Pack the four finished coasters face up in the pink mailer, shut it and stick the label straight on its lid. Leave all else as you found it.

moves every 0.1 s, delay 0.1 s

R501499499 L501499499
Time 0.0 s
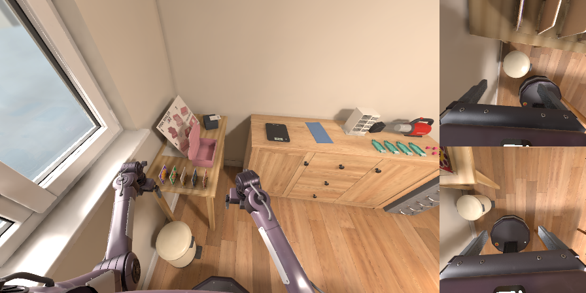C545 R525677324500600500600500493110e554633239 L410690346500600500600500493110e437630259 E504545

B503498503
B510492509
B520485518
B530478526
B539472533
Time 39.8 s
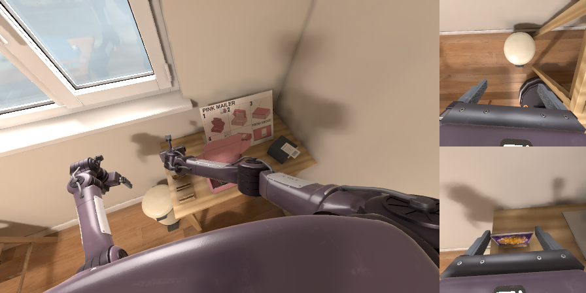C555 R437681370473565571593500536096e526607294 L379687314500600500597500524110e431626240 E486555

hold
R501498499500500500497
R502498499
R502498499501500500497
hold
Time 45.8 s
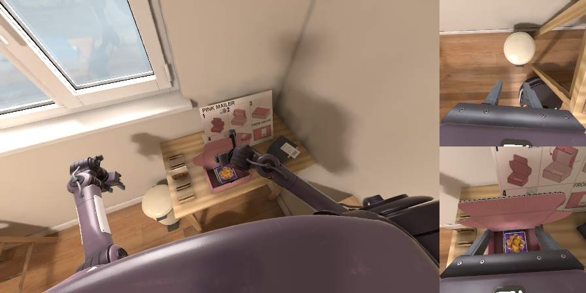C555 R507653345478577559594500535093e592618260 L379687315500600500597500524045e430626241 E486555

R489454517512500505497e506489525
R485470529509500503500e489500524
R486487529505500502497
R490498523
R495501511
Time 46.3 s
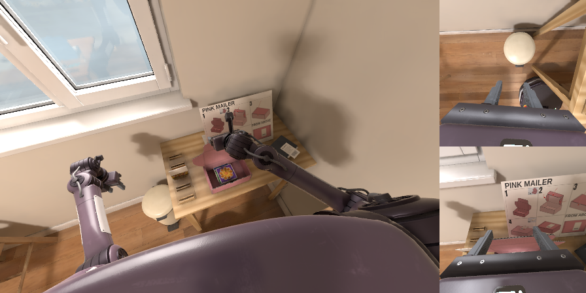C555 R501636356473565571594500535087e594614271 L379687314500600499597500524045e431626240 E486555

hold
hold
hold
hold
hold
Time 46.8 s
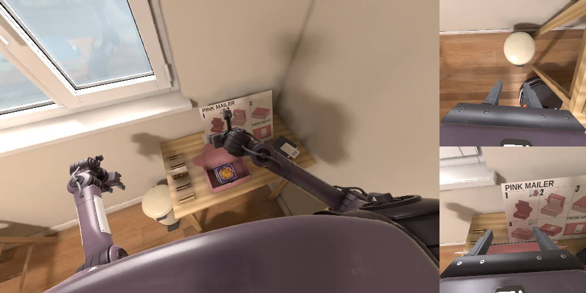C555 R500636358473565571594500535087e591615273 L379687314500600500597500524045e430626241 E486555

R501500500
R501499500
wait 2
R500500499
hold
L500499500
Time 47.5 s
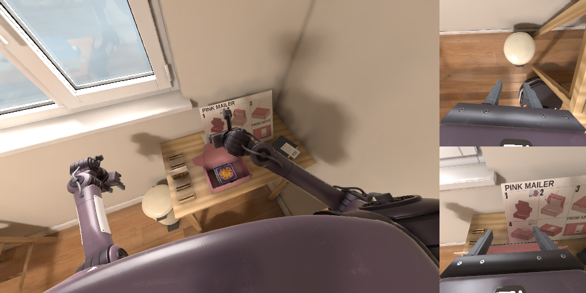C555 R500636358473565571594500535087e591615273 L379687314500600500597500524045e431626240 E486555

L499497504502500502500
L498493512504501505500
L497490522506502507500e490498502
L498486531508502509500e485496504
L501483538511503509500e484495503
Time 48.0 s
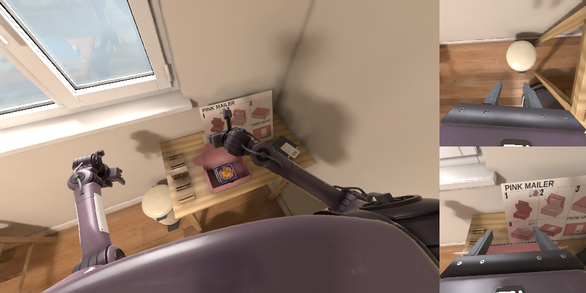C555 R500636358473565571594500535087e591615273 L377684322492599507597506522045e429626241 E486555

L508481543514504508500e483494503
L517482544515505506500e481493503
L528481543515507504500e479492503
L542472544517511501500e478490504
L560453547519516500500e478488507
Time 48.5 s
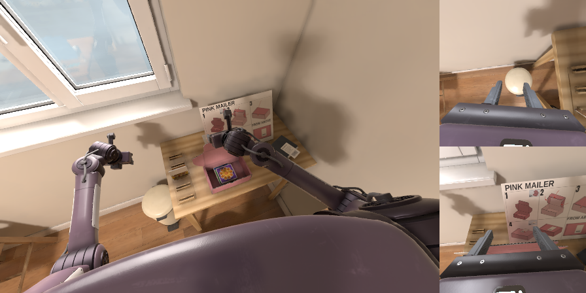C555 R500636358473565571594500535087e591615273 L387674346482593533598513515045e419622241 E486555

L578439541519521500500e478486510
L591441523515524498500e479485511
L595454501510525496500e480485510
L591469482504525495500e481485509
L581484466499523496500e484485508
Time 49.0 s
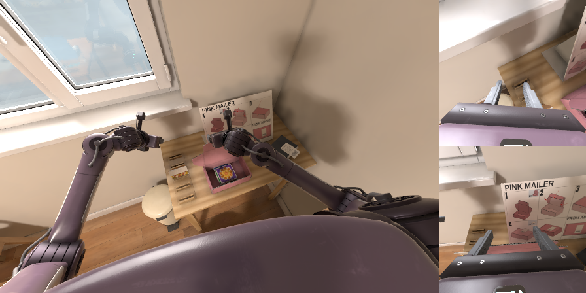C555 R500636358473565571594500535087e591615273 L432647358505580560597510477045e407615245 E486555

L567494456496520497500e485486506
L553501451493517497500e487488504
L538504453492514498500e490490504
L526505461493510499500e492492504
L516504471494507500500e495494503
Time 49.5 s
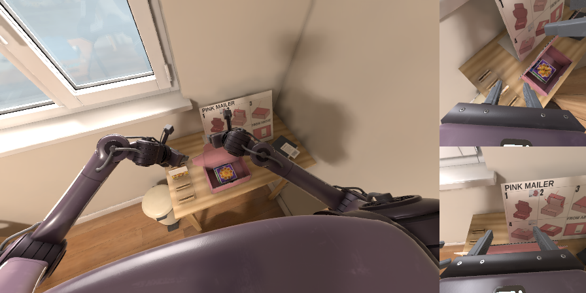C555 R500636358473565571594500535087e591615273 L462646335526585546585502448045e399609247 E486555

L508502483e498497502
hold
hold
hold
L501499499
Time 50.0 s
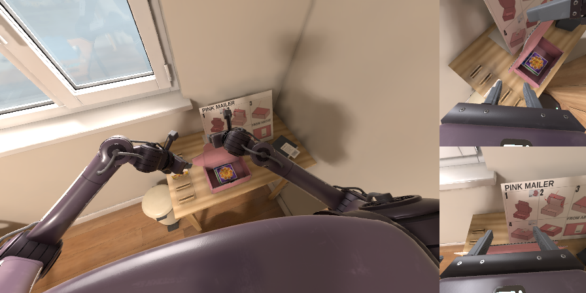C555 R500636358473565571594500535087e591616273 L465647329528587542583500444045e397607247 E486555

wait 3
L501498498
hold
L500499499
hold
hold
L501501501500504500500e498496504
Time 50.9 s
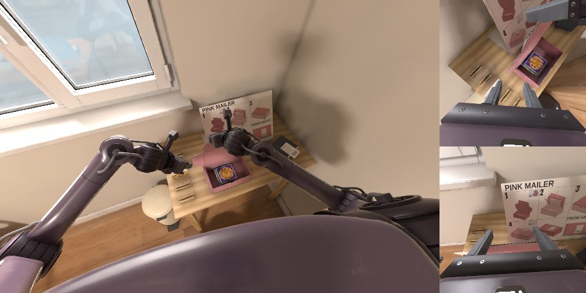C555 R500636358473565571594500535087e591615273 L465647329528587542583500444045e397607247 E486555

L501504504499509500500e495490510
L501508510499516501500e497488515
L501513514499524502500
L503517517498528502500
L505520517498528502475e511485534
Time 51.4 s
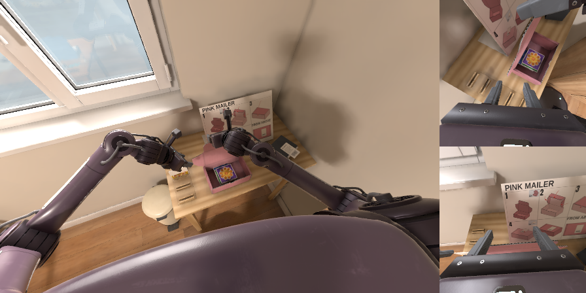C555 R500636358473565571594500535087e591615273 L466651333536588532566500425045e397603253 E486555

R501502499 L508524514499520502500e512488528
R500506497 L512529510500509501500e515500516
R499508496 L514529505
R499508496 L511523503501500500475
R500506496 L507514502
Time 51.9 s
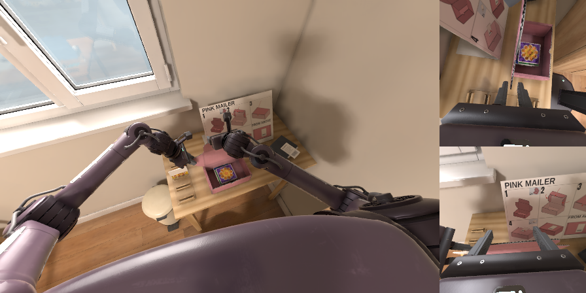C555 R500638358473565571594500535087e592614273 L471666340542589518541499409020e404601264 E486555

L503506500
R499501499500500500497
hold
R502502494
R506503485500500500497
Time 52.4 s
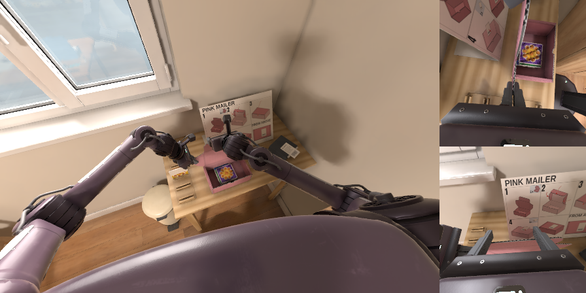C555 R499640358473564572594500535087e593614274 L473668342541589519541501409002e406602266 E486555

R508508477 L501504498
R509514475 L501504498499499500500
R509521477
R507528482
R504531490
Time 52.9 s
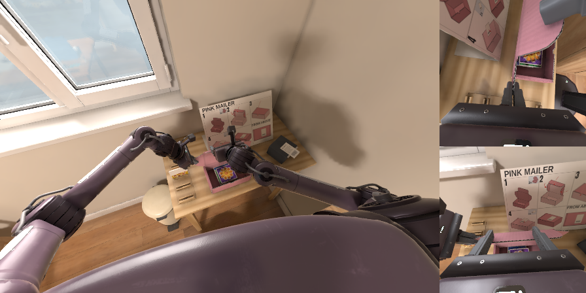C555 R503644348473564572594500535084e601608273 L473668342541589520541501409002e405602266 E486555

R501532497e496503501
R499530503e493506502
R497525508e490508502
R501516502
R509505489
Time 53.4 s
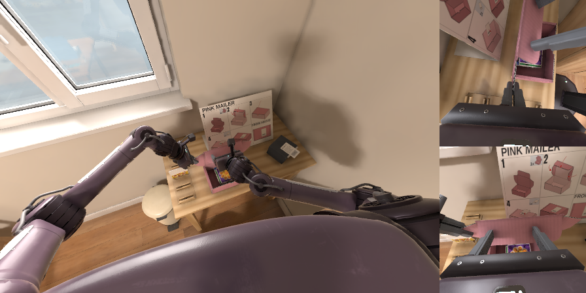C555 R503659348473564572594500535084e599609274 L473668342541589520541501409002e405602266 E486555

R523496479499497500500
R536490475499493499500
R542489485498487498500
R542491501497480497500
R543493511495476496500
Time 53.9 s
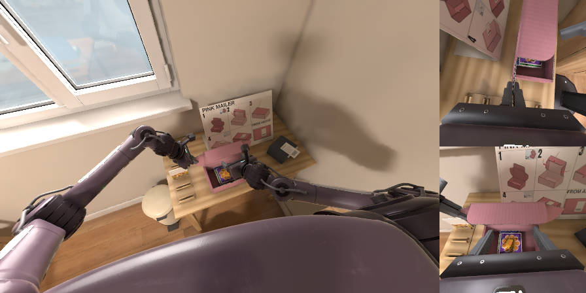C555 R517657339467566568589498545084e615594269 L473668342541589519541501409002e405602266 E486555

R548492515494474496500
R550491517493472495500
R545494521493470494500
R532498526494470493500
R509507531496474493500e478544528
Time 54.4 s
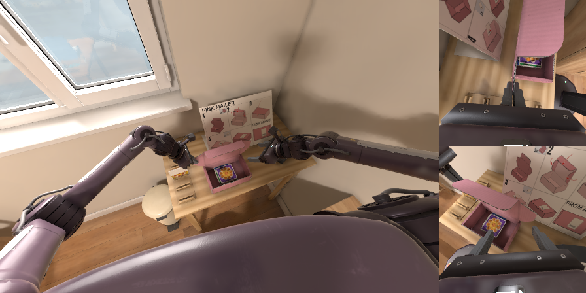C555 R542654347446576537555499583084e624566272 L473668342541589519541500409002e405602266 E486555

R487515530497479495500
R477520521498486496500
R478522511499494498500
R483521505500498499500
R487517502500500499460
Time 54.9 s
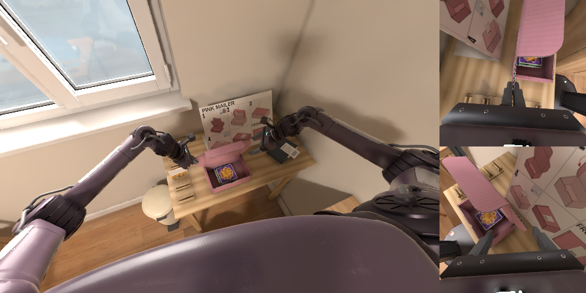C555 R539663360444582514525500597084e611586286 L473669342542589519541500409002e405602265 E486555

R492509501501501500460
R497502500500500500460
hold
hold
R499500499500500500460
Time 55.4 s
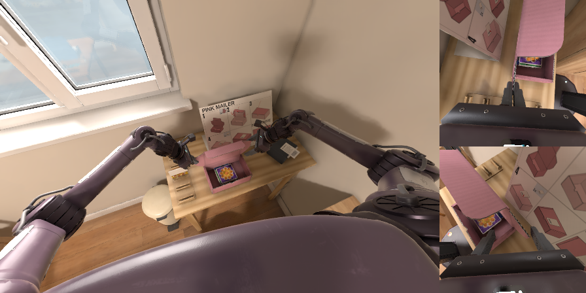C555 R535668361444582514525500597070e607589288 L473669342541589519541501409002e405602265 E486555

R499500498500500500460
R498500497500500500460
R498499498
hold
hold
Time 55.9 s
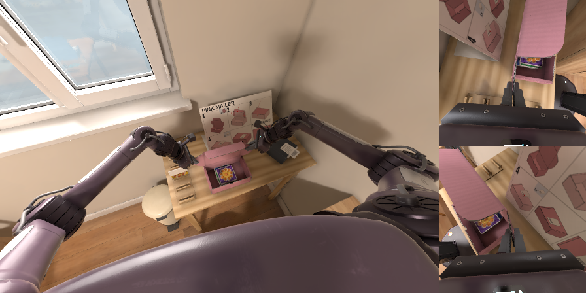C555 R535668360444582514524500597003e607589288 L473669342542589519541501409002e405602265 E486555

hold
R501499500500502500500 L499504496499498500500
R500499499500505500500 L500504495499493500500
R500499498500509500500 L501504493500487500500
R499499496500514500500 L503504491500480500500
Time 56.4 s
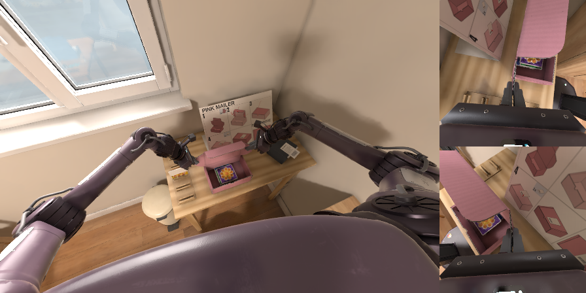C555 R535668360445582516529500596002e608589287 L473669341540589522548500412002e405603264 E486555

R499499495500518500500 L504504490499474500500
R498498494500520500500 L506504489499469500500
R497498494499522500500 L508504490499466500500
R496499494499523500500 L510504491499464500500
R495499495499523500500 L511504492499463500500
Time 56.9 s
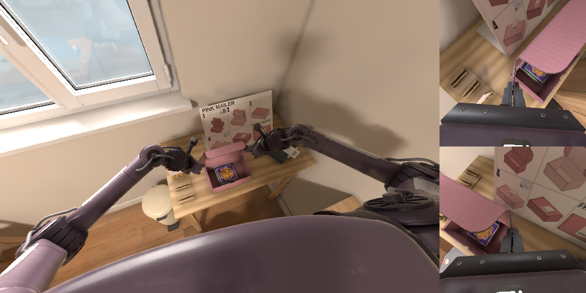C555 R534668358455582536562500579002e613589279 L477669337523589541587501451002e406610255 E486555

R494499495499523500500 L511504494498464500500
R494499495499522500500 L511504496499465500500
R494500495500521500500 L511504497500467500500
R494500494501519501500 L510504498501470500500
R495501493504516503500e498507496 L509506497504474500500
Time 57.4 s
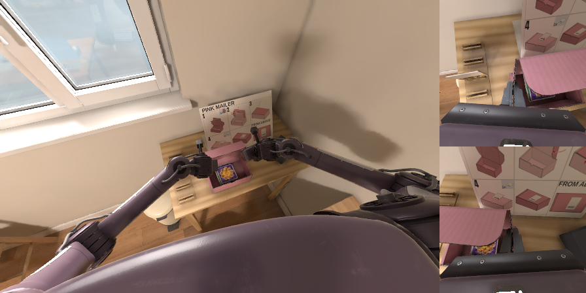C555 R531668356474581553590499544002e612593276 L484669336492588547599500515002e419618253 E486555

R496503492507512504500 L508507496507479502500
R497504490510507505500 L507508493511486503500
R498506488512503506500 L505510492513493504500
R499507487514501506500 L503511491515497505500
R500508487515499506500 L502512490516499505500
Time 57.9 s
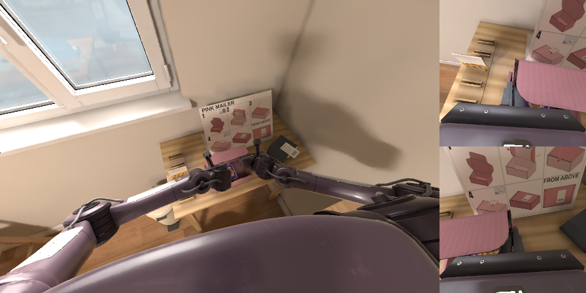C555 R531670352479566572596502527002e613595270 L488671333474576559591498543002e421612265 E486555

R500509488515498506500 L501513491515500506500
R500510489514498506500 L501513491515500506500
R500509491513498505500 L500513492514499505500
R499509492512498504500 L500512493512500505500
R499509492511499504500 L498511494510502506500
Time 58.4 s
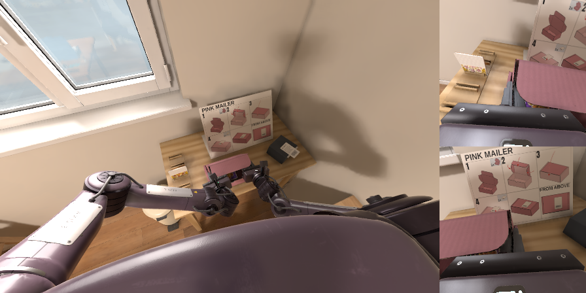C555 R533674347472537589596504528002e608604263 L489677330467550580591495541002e430600280 E486555

R499508493509499503500 L498510494508503507500
R499506494506499502500 L498508495505502505500
R498504495503499501500 L499505497503501503500
hold
L499502498
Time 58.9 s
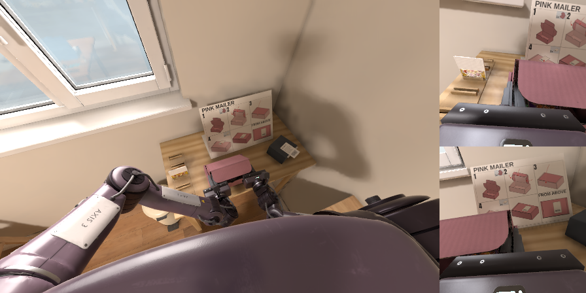C555 R533677346471521593596505529002e602611258 L489680328467535588593499536002e441599283 E486555

R498501497
hold
L499502498499499500524
hold
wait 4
L499498496
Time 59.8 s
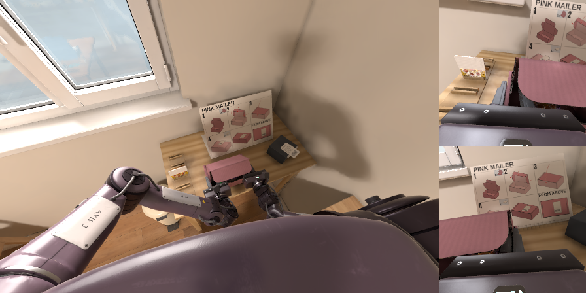C555 R533677346471522593596505529002e602611258 L489680328466535587593499536026e441599282 E486555

L501495487
L502491476
L503487464499501500500
L500484460497503499500
L490486470489509498500
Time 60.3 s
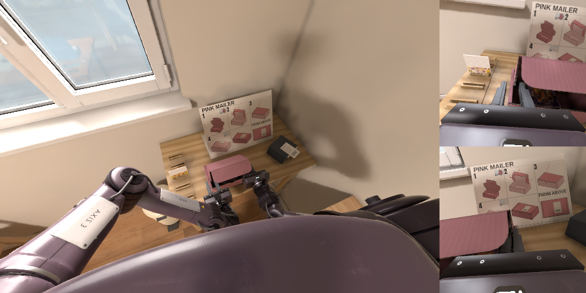C555 R533677345471522593596505529002e602611258 L490677318467537587593499536026e440599282 E486555

L478490483480516498500
R499503498502497499500 L471492490475519497500
R500504498504496498500 L472492495475521496500e425462486
R500505497504497499500 L479490506478524497500e435460481
R500505497503499501500 L487489518482527499500e452459483
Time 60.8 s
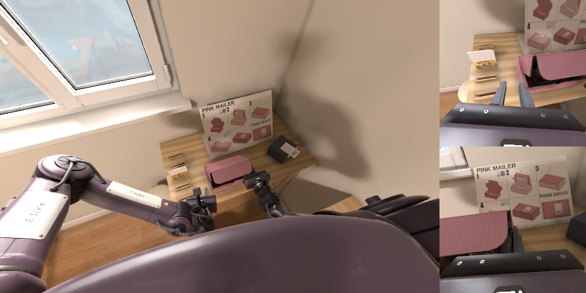C555 R534678345468518593595503532002e602611258 L479671309493567574600502507026e410583282 E486555

R500505498503500502500 L497488534488530501500e469467487
R500504498502500501500 L505487548494532501500
R500503498501499500500 L508487554497533501500
L512488555497533501500
L521495550498529501500e525487521
